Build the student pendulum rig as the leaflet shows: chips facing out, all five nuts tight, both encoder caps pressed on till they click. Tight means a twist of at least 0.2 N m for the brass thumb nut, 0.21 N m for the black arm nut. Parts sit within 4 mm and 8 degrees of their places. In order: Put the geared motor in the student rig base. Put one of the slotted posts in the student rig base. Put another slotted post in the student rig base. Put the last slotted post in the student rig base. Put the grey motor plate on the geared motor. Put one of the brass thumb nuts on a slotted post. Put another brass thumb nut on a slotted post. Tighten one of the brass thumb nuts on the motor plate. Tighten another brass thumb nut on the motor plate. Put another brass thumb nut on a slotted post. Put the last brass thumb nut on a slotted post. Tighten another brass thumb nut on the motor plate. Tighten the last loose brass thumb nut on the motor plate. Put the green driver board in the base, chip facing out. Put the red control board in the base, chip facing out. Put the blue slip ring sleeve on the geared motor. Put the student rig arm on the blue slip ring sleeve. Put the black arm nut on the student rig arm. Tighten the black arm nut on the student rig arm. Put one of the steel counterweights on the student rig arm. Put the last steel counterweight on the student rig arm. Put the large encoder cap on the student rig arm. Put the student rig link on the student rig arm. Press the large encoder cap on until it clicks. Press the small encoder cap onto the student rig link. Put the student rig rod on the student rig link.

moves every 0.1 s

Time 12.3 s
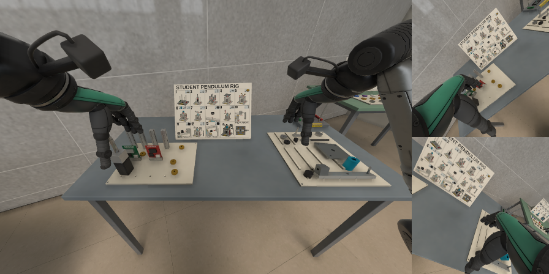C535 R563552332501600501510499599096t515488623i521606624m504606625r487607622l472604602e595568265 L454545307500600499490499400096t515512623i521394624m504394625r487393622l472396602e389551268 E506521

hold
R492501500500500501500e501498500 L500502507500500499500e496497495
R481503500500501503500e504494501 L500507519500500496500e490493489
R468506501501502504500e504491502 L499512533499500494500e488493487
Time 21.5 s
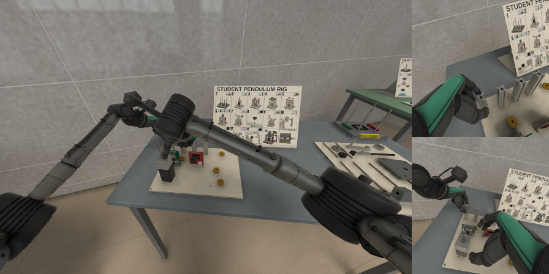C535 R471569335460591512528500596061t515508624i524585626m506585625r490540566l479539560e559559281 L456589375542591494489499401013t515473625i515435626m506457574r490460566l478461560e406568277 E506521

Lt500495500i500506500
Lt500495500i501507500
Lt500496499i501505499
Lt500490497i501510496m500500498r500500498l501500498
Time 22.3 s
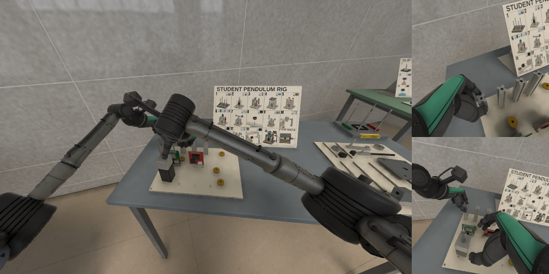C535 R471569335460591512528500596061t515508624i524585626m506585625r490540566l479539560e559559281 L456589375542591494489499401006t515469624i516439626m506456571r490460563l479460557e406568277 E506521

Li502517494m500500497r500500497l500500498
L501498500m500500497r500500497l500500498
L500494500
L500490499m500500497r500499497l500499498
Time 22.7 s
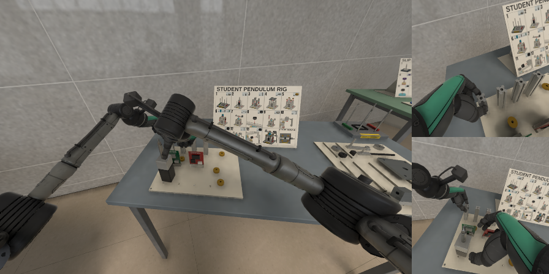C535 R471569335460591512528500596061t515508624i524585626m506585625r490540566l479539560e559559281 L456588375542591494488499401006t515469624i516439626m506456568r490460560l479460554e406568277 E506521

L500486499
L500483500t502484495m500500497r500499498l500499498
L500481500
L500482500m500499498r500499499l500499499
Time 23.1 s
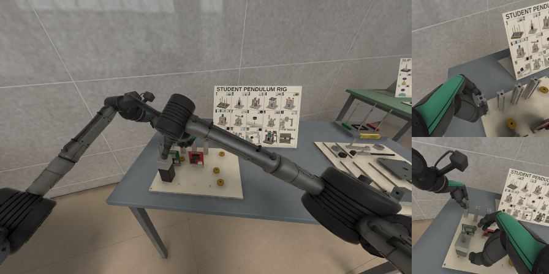C535 R471569335460591512528500596061t515508624i524585626m506585625r490540566l479539560e559559281 L456581375542591494489499401006t515469624i516439626m507456564r490459557l478459552e406565278 E506521

L500489500
hold
L500499499m500500499r499499499l500500499
hold
R501501499500499501500
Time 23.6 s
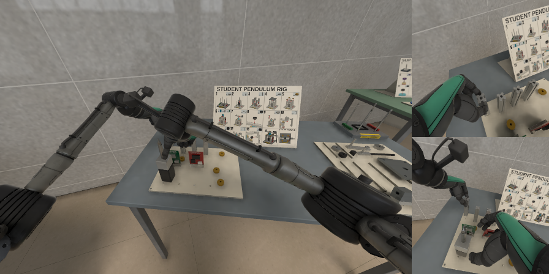C535 R471569335460591512528500596061t515508624i524585626m506585625r490540566l479539560e559559281 L456579375542591494489499401006t515469624i515439626m507455563r490457556l478458551e406564279 E506521

R507508499501496501500
R511514499501494500500
R503517501501495500500
R493515502
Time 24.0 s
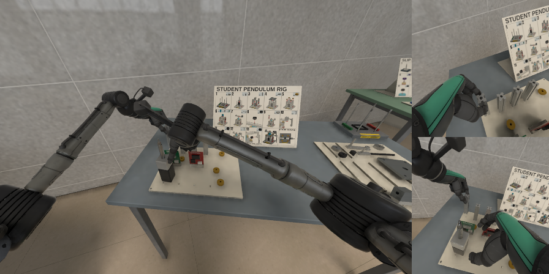C535 R473574335459591510522499598062t515508624i524585626m506585625r490540566l479539560e563562280 L456579375542591494489499401006t515469624i515439626m507455563r489457556l478458551e406564279 E506521

R492509501500499500500
hold
hold
hold
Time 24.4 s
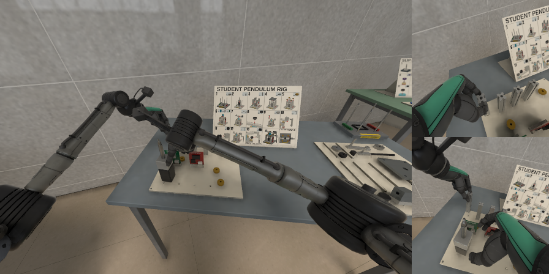C535 R471577335459591510521499598062t515508624i524585626m506585625r490540566l479539560e562563280 L456579375542591494489499401006t515469624i515439626m507455563r489457556l478458551e406564279 E506521

R500500500
R498501500
R491506501
R485511503
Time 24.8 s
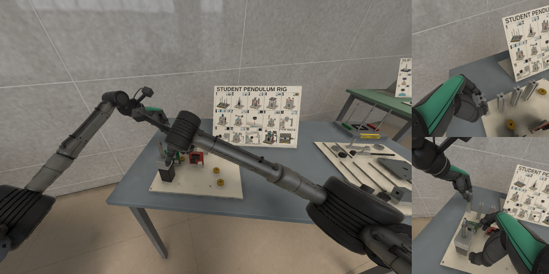C535 R470578336459591510521499598062t515508624i524585626m506585625r490540566l479539560e561563280 L456579375542591494489499401006t515469624i515439626m507455563r489457556l478458551e406564279 E506521

R483513503
R485511503
R487509503
R488508502
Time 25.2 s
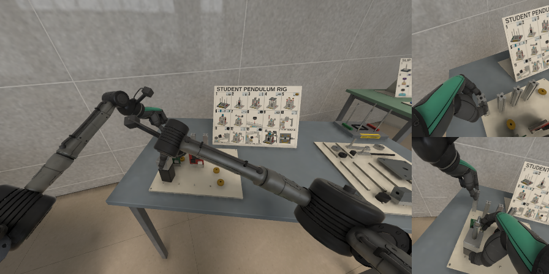C535 R463583337459591510521499598062t515508624i524585626m506585625r490540566l479539560e555564279 L456579375542591494489499401006t515469624i515439626m507455563r489457556l478458551e406564279 E506521

R493505501
hold
hold
Rt500504500i500497500m500497500
Rt500505500i500496500m500495500
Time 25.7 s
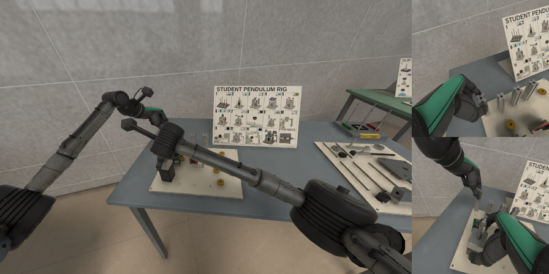C535 R461584338459591510521499598060t515509624i524584626m506585625r490540566l479539560e553565279 L456579375542591494489499401006t515469624i515439626m507455563r489457556l478458551e406564279 E506521

Rt500505500i500496500m500495500
Rt500504500i500495500m500495500
Rt500504500i500495500m500495500
Rt500504500i500495500m500495500
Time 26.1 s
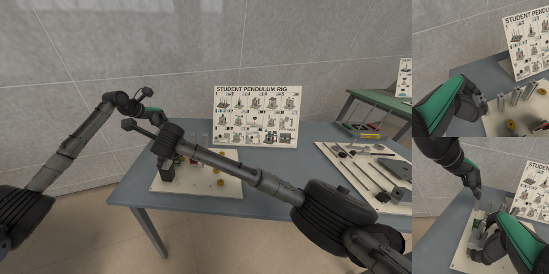C535 R461584338459591510521499598048t515515624i524578626m506578625r490540566l479539560e553565279 L456579375542591494489499401006t515469624i515439626m507455563r489457556l478458551e406564279 E506521

Rt500504500i500494500m500495500
Rt500504500i500494500m500495500
Rt500504500i500494500m500495500
Rt500504500i500499500m501500500
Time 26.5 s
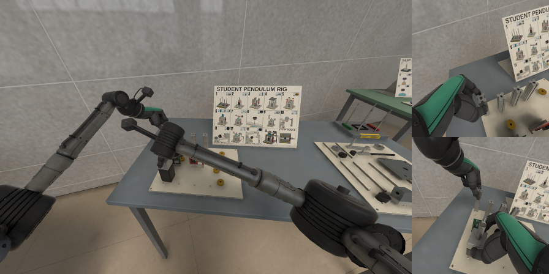C535 R462584338459591510521499598039t515519625i524573626m506574626r490540566l479539560e553565279 L456579375542591494489499401006t515469624i515439626m507455563r489457556l478458551e406564279 E506521

Rt500508499i499495499m500496499r500500499l500500499
Rt501522495i499488497m500490496r500500497l501500497
Rt503533490i498482495m499483494
Rt503534489i498481495m499483494r500500497l501501497
Rt503535488i498480495m499482494r500500497l501500497
Rr500500497l500500498
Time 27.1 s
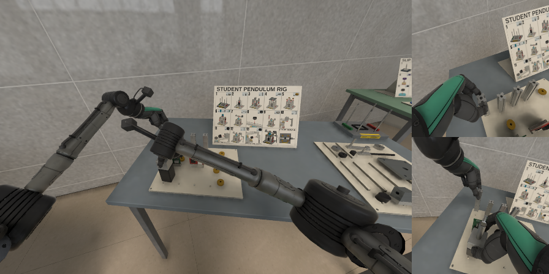C535 R461584338459591510521499598036t515521624i524572626m506572625r490540562l479540556e553565279 L456579375542591494489499401006t515469624i515439626m507455563r489457556l478458551e406564279 E506521

Rr500500497l500500498
Rr500500497l500500498
hold
Ri497480494r500501497l500501498
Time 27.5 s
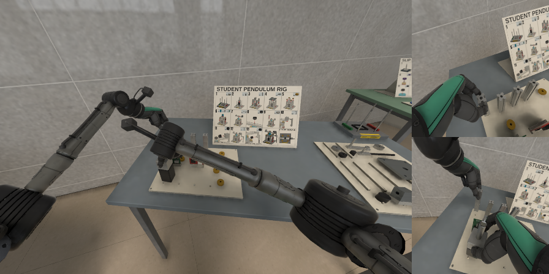C535 R461584338459591510521499598036t515521624i524572626m506572625r491540559l479539553e553565279 L456579375542591494489499401006t515469624i515439626m507455563r489457556l478458551e406564279 E506521

R500498499
R500494499
R500488499r499501499l500501499e501492503
R500479499
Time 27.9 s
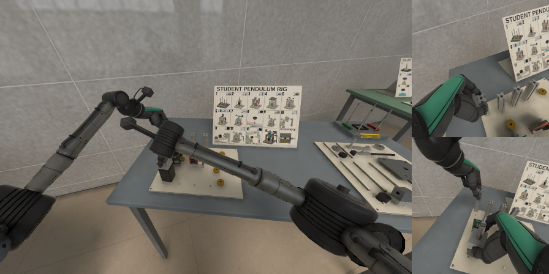C535 R461583337459591510521499598036t514521624i523572626m506572625r490541557l479541552e553564279 L456579375542591494489499401006t515469624i515439626m507455563r489457556l478458551e407564279 E506521

R501474499
R501472499m500482493r500502499
R501475499e500484505
R500484499e502487504
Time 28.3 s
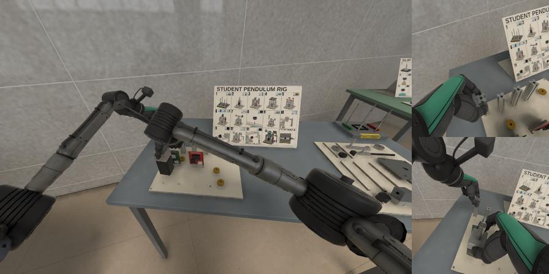C535 R462573337459591510521499598036t514521624i523572626m506572625r490543556l478541551e553558281 L456579375542591494489499401006t515469624i515439626m507455563r489457556l478458551e407564279 E506521

Re501494502
hold
Rt505535487l500501500
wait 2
R501497499
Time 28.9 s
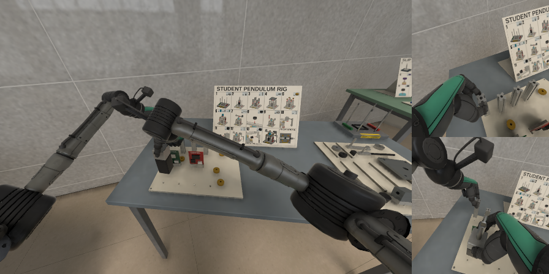C535 R461572337459591510521499598036t515521624i523572626m506572625r490543556l478542551e553557282 L456578375542591494489499401006t515469624i515439626m507455563r489457556l478458551e406564279 E506521

R501496499
hold
hold
R500498498
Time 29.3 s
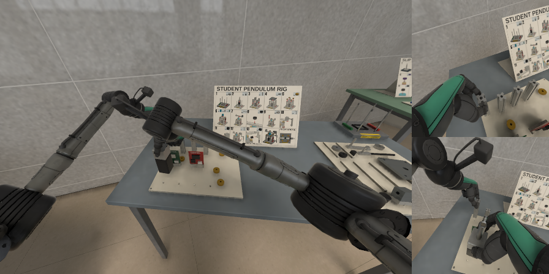C535 R462571337459591510521499598036t515521624i523572626m506572625r490543556l478542551e553557282 L456579375542591494489499401006t515469624i515439626m507455563r489457556l478458551e406564279 E506521

hold
R506495501 L503495494500502501500
R516489504501498500500 L506489487501506502500
R528483507501497500500 L510482479502509504500
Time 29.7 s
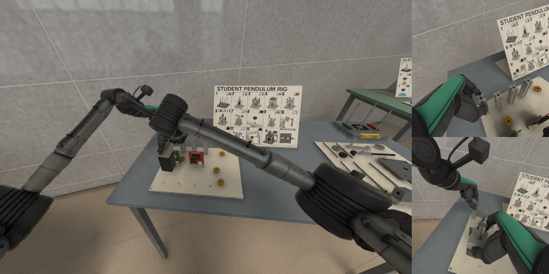C535 R466569338459591510519498598036t515521624i523572626m506572625r490543556l478542551e555557282 L457576372540591493483500401006t515469624i515439626m507455563r489457556l478458551e406564278 E506521

R536480509500496501500t506535488 L514477471502511505500
R541477511500495500500e532493498 L516473467502513506500
R543476512500494500500e532491497 L517472465502515506500
R543474513500494500500e531491496 L517471464503515507500
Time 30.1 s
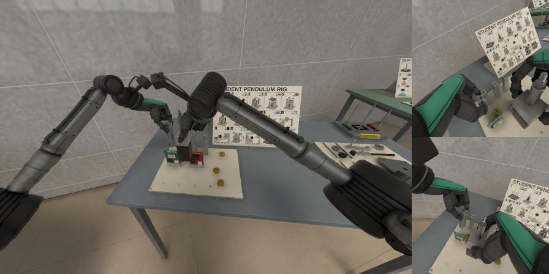C535 R483561344458590507512498599036t516521624i523572626m506571625r490543556l478542551e568555281 L464566358530595490465501406006t515469624i515439626m507455563r489457556l478458551e403562277 E506521

R544476513499495500500e528493495 L518471463503515507500
R544475513500495500500e526492495 L517472463502515507500
R544475512500495500500e524491494 L516473465502515506500e500487505
R544475512500495500500e522491494 L514476469502513505500e501488505
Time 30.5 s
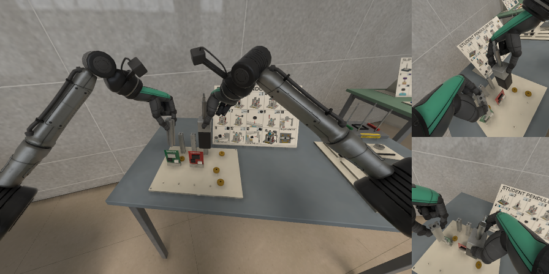C535 R501551349458591503505499600036t516521624i523572626m506571625r490543556l478542551e579551279 L470554344518598489446501416006t515469624i515439626m507455563r489457556l478458551e402557278 E506521

R543475512500495500500e519490494 L511480475501510504500e503490505
R543475513500495500500e517489494 L508488484500506503500e503494504
R543475513500495500500e515488495 L503494493500503501500
R543476512500495500500t503535488e512488496
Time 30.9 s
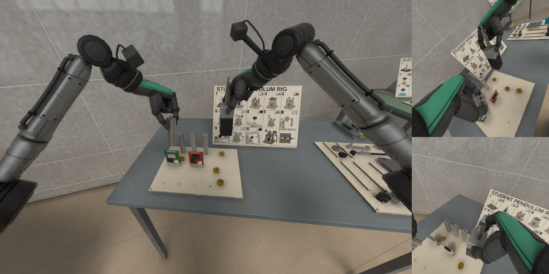C535 R520541355458591500497499600036t517521624i523572626m506571625r490543556l478542551e586547277 L472550338514598488440499420006t515469624i515439626m507455563r489457556l478458551e402555280 E506521

R541476512500495500500e509486497
R536478510501496500500 L500498499
R529482507501497500500
R518488504500498500500
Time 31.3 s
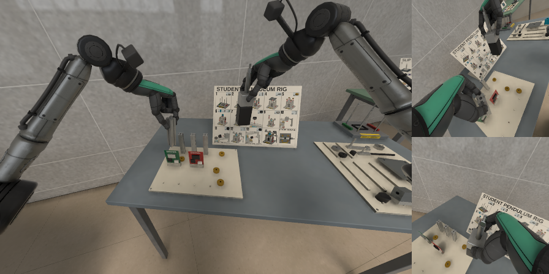C535 R534534359458591498491499600036t516521624i523572626m506571625r490543556l478542551e589542276 L472550338514598488439499420006t515469624i515439626m507455563r489457556l478458551e402555280 E506521

R507493502
R501497500
hold
hold
hold
